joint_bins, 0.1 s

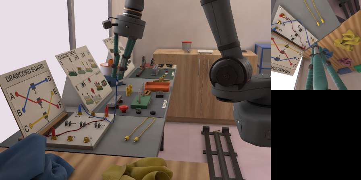R joints -35 55 10 95 -11 78 45, 552 13 241, 22 11 -97, -98 2 -22, 15. Torso joints 699. Base. Camera 297 1024 457, 18 -95 -25, -98 -19 0

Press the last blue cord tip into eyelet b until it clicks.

126 125 124 124 118 129 128 0 128 128 128 128
